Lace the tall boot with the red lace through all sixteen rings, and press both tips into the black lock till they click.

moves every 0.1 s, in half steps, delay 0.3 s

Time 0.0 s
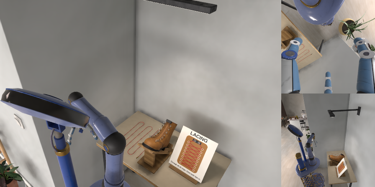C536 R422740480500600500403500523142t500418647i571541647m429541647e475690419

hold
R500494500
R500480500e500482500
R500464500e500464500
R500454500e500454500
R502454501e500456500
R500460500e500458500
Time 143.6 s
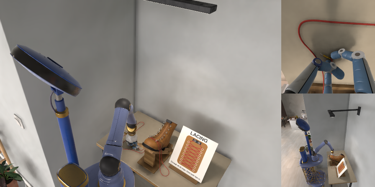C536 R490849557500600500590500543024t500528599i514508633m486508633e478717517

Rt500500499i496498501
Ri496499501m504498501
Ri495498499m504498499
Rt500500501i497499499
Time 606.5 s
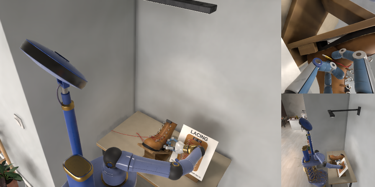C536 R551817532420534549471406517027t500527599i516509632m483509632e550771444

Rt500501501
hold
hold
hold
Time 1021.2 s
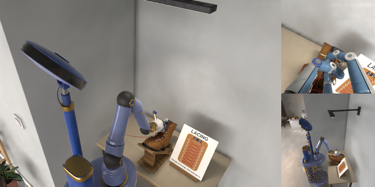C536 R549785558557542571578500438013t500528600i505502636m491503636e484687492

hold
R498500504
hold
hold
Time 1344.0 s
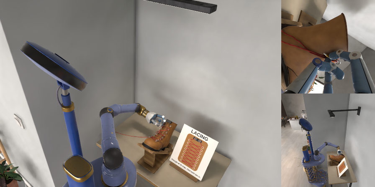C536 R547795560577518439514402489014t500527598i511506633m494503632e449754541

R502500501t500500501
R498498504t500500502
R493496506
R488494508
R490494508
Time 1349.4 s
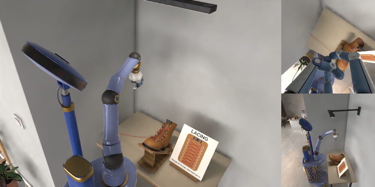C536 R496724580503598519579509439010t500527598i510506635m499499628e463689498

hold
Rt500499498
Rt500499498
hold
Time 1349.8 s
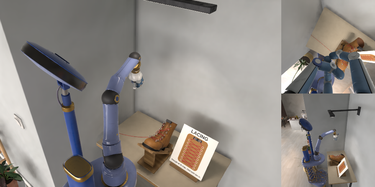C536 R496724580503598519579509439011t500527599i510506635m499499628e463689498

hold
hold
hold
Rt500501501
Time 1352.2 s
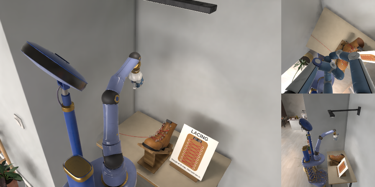C536 R496724580503598519579509439010t500526598i510506635m499499628e463689498

hold
Rt500501502
hold
Rt500499498
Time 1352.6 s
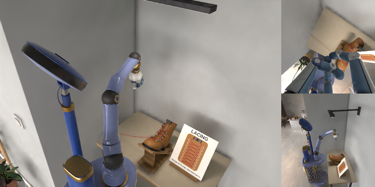C536 R496724580503598519579509439011t500527598i510506635m499499628e463689498

Rt500499499
Rt500499499
Rt500500499
Rt500500499
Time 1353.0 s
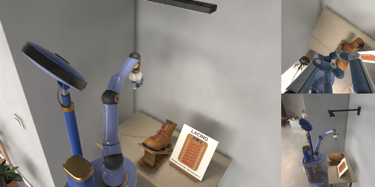C536 R496724580503598519579509439011t500527599i510506635m499499628e463689498

Rt500501500
Rt500500501
Rt500500502
Rt500500502
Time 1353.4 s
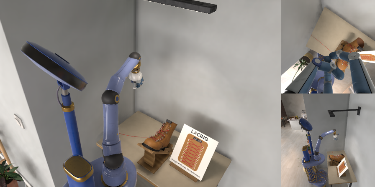C536 R496724580503598519579509439010t500527597i510506635m499499628e463689498

hold
Rt500500498
Rt500499498
hold
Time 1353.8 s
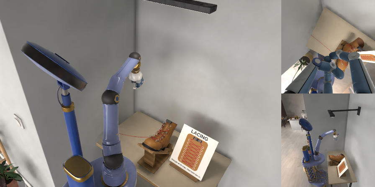C536 R496724580503598519579509439011t500527600i510506635m499499628e463689498

Rt500500499
hold
Rt500501500
Rt500500501
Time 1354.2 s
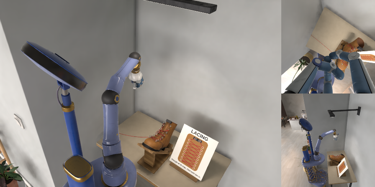C536 R496724580503598519579509439010t500526598i510506635m499499628e463689498

Rt500500502
Rt500500502
hold
Rt500500498
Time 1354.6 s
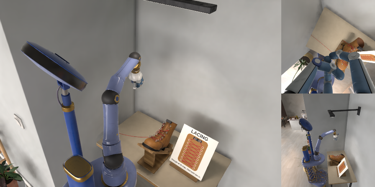C536 R496724580503598519579509439011t500527598i510506635m499499628e463689498

Rt500499498
hold
hold
hold
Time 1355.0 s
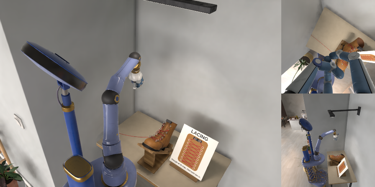C536 R496724580503598519579509439011t500527599i510506635m499499628e463689498

Rt500501500
Rt500501501
hold
Rt500501502
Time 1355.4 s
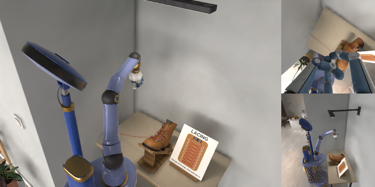C536 R496724580503598519579509439010t500526598i510506635m499499628e463689498

hold
Rt500499498
Rt500499499
Rt500496506i494496497m497503504
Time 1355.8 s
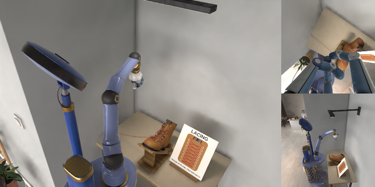C536 R496724580503598519579509439011t500527599i510506635m499499628e463689498

R504516500495500496500t500472530i499499497m492506504
R509540500487502490500t500462532i504502497m488509504
R515570500479502484500t500462524i507503498m488509503
R522592501470502478500t500475512m493506500
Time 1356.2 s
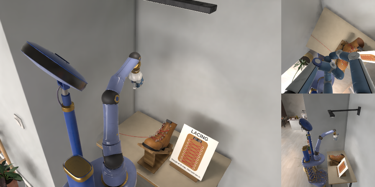C536 R496725580504598519579509439009t500525602i509506635m498499629e462689498

R525604503466502474500
R525608503466504474500
R526608501466504474500t500499500
R527608499466502474500
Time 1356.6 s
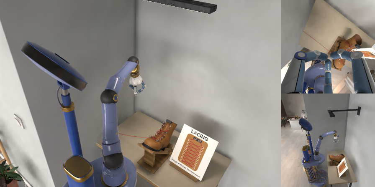C536 R501744579519598498577484438017t500484632i515508633m485508633e458694507

R529608500467502472500
R530608496469502471500
R532606492474500471500
R535606490476500470500
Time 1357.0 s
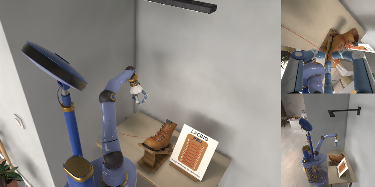C536 R507767579537589473569454444019t500483632i515509633m485509633e454708521

R535606490476500470500
R535604490476498470500e478598545
R537604490478498470500e483610543
R535602490478500470500e495612535
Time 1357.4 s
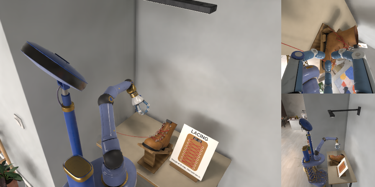C536 R514787577552575458558433453019t500483632i515509633m485509633e449725532

R531586490482500477500e503600528
R523562493488498483500e502570514
R511534494493498490500
hold
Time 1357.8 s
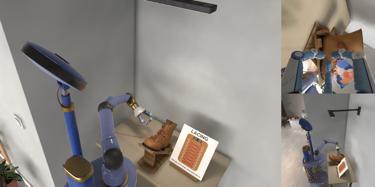C536 R523810574566552446541414468019t500483632i515509633m485509633e448748540

hold
hold
hold
hold
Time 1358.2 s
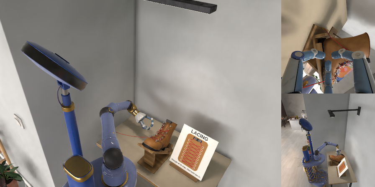C536 R524814574569547445537412471019t500483632i515509633m485509633e449753541

hold
hold
hold
hold
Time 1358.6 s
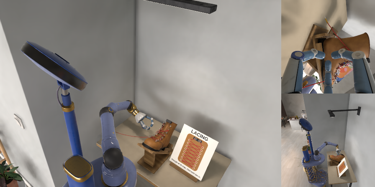C536 R524814574569547445537412471019t500483632i515509633m485509633e448753541

hold
hold
hold
hold
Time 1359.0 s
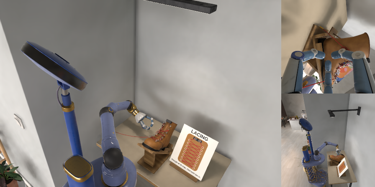C536 R524814574569547445537412471019t500483632i515509633m485509633e448753541

hold
hold
hold
hold
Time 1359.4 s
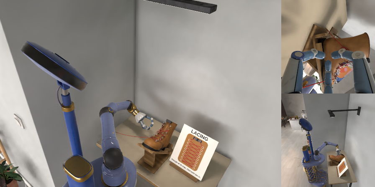C536 R524814574569547445537412471019t500483632i515509633m485509633e448753541

hold
hold
hold
hold
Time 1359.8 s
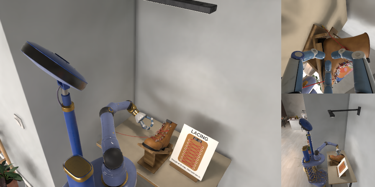C536 R524814574569547445537412471019t500483632i515509633m485509633e448753541

hold
hold
hold
hold
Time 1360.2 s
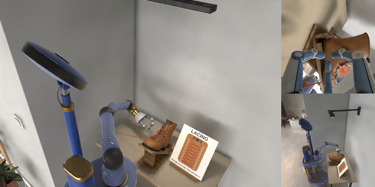C536 R524814574569547445537412471019t500483632i515509633m485509633e448753541

hold
hold
hold
hold
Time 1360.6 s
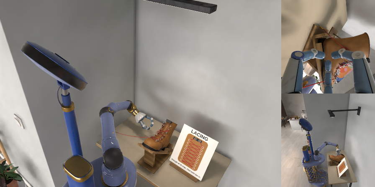C536 R524814574569547445537412471019t500483632i515509633m485509633e448753541

hold
hold
hold
hold
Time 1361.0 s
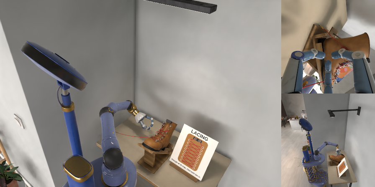C536 R524814574569547445537412471019t500483632i515509633m485509633e448753541

hold
hold
hold
hold
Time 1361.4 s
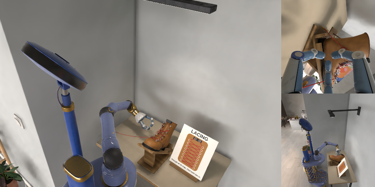C536 R524814574569547445537412471019t500483632i515509633m485509633e448753541

hold
hold
hold
hold
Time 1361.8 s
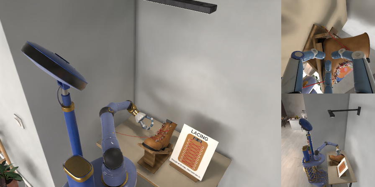C536 R524814574569547445537412471019t500483632i515509633m485509633e448753541

hold
hold
R483490499507502508500t500497500i502501500m498501500
R465476495516502518500
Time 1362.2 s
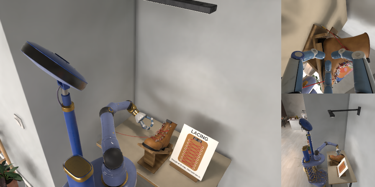C536 R524814574569547445537412471019t500483632i515509633m485509633e448753541

R447462491523504528500t500498500
R432458489529506533500
R425464486532506536500
R421478480533506539500
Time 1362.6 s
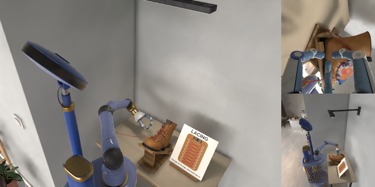C536 R517810573562560450546420462023t500480633i517510633m483510633e445741537

R426506475526506534500
R431530473523506528500
R435544473518504523500
R441544471517504521500
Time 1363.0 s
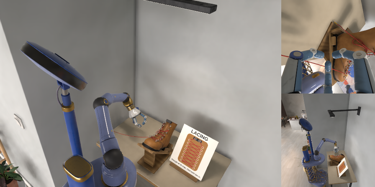C536 R503806570544582463561442446023t500480632i517510633m483510633e442720527

R453536477514504517500
R468524483509502513500
R484512493
hold
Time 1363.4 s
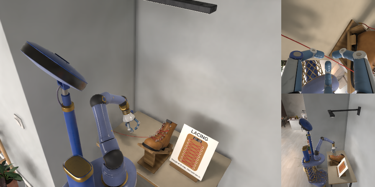C536 R489815565530592473567460437023t500480632i517510633m483510633e440712521

hold
hold
Rt500505502
Rt500504504
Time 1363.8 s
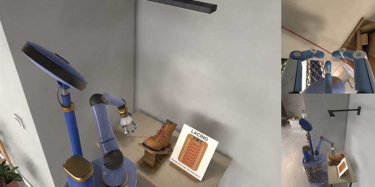C536 R486818563526594476568465436023t500480632i517510633m483510633e440711520

Rt500507501
Rt500510496
Rt500510495
R500498500502500501500t500510495
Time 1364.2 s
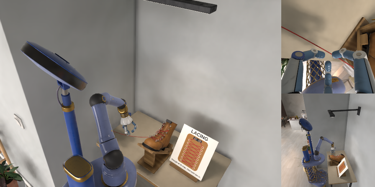C536 R486818563525594476568465436021t500484635i517510633m483510633e440711520

Rt500510495
Rt500509494
Rt500509494
Rt500509493
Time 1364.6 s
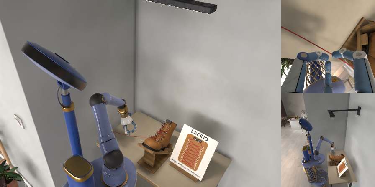C536 R486818563525594477569466436013t500496630i517510633m483510633e440711520

Rt500509493
Rt500508493
Rt500508492
Rt500507492
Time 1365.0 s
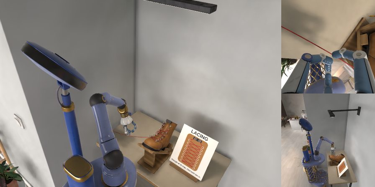C536 R486818563525594477569466436015t500507622i517510633m483510633e440711520

Rt500507492
Rt500507492
Rt500506492
Rt500506492
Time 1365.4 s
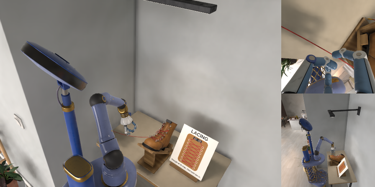C536 R486818563525594477569466436022t500518612i517510633m483510633e440711520

Rt500505492
hold
Rt500502497
Rt500501500
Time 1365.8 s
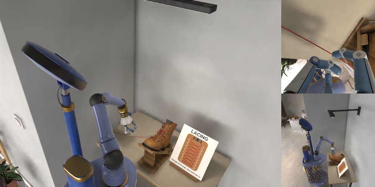C536 R486818563525594477569466436026t500524603i517510633m483510633e440711520

Rt500501501
Rt500501502
hold
Rt500499499
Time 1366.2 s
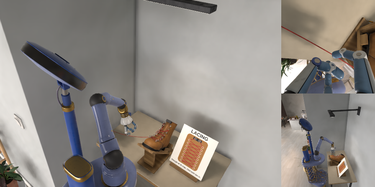C536 R486818563525594477569466436028t500527599i517510633m483510633e440711520

Rt500499499
Rt500499499
Rt500500498
hold
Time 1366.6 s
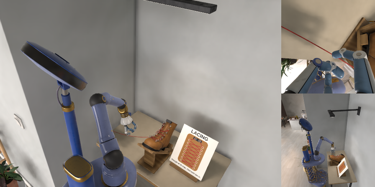C536 R486818563525594477569466436028t500527600i517510633m483510633e440711520

Rt500500499
Rt500500501
hold
Rt500501502
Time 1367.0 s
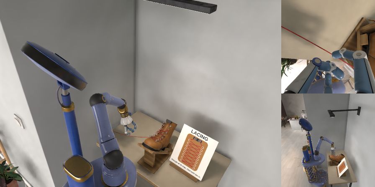C536 R486818563525594477569466436028t500527598i517510633m483510633e440711520

hold
Rt500500498
Rt500499499
hold
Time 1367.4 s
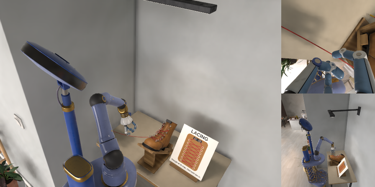C536 R486818563525594477569466436029t500528600i517510633m483510633e440711520

Rt500499499
Rt500500499
hold
Rt500501501
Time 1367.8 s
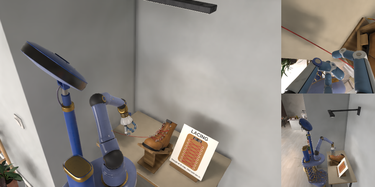C536 R486818563525594477569466436028t500527599i517510633m483510633e440711520

hold
Rt500501502
R501502498
R503510497t500499499
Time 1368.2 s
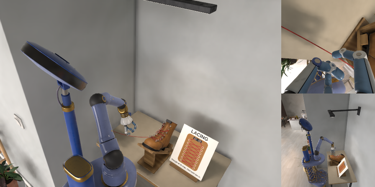C536 R486818563525594477569466436029t500528599i517510633m483510633e440711520

R506518496t500499500
R507520494t500499499
R505520494t500500499
R504520495
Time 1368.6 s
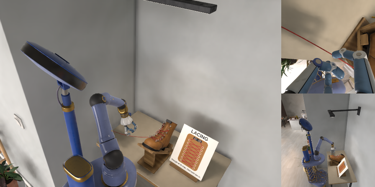C536 R486819563525594477569466436029t500528599i517510633m483510633e441712520

R504518495
R504516495t500500501
R504516495
R504516495t500500502
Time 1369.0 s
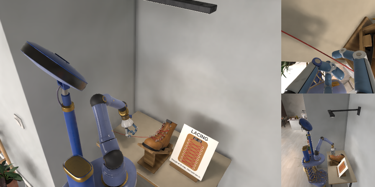C536 R487824562525594476569466436028t500527598i517510633m483510633e441714522

R504514495
Rt500500499
hold
hold
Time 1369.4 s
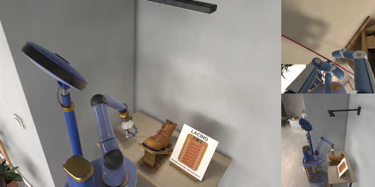C536 R488827561525594477568466436028t500527600i517510633m483510633e441715523

Rt500499499
Ri496498501m503498501
Rt500500501
Rm503498501
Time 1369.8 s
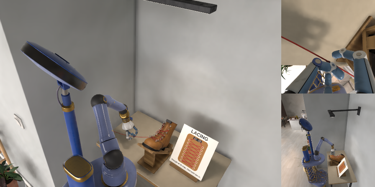C536 R488828561525594477569466436028t500527598i517510633m483510633e441715523

Ri496498499m504498500
Rt500501502i495497499m504498500
Rt500501501m505498499
Rt500500498i495497498m505497498
